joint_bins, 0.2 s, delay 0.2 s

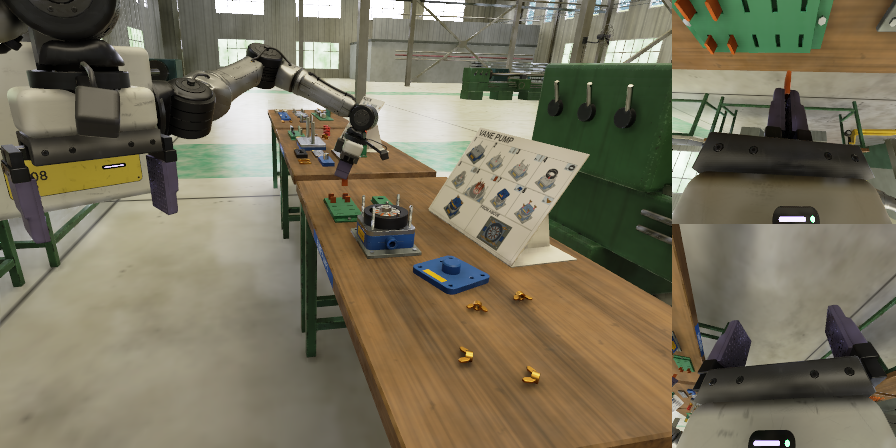R joints 105 26 -88 94 -76 98 -110, 519 -77 1131, 0 0 -100, 0 -100 0, 94. L joints 64 127 -91 102 107 -85 15, 66 679 957, -25 -23 -94, 70 -72 -1, 4. Torso joints 304. Camera 911 -175 1256, -66 66 -36, 70 72 2

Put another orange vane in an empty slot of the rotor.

128 128 128 128 128 128 128 255 125 107 144 132 118 119 119 0 128
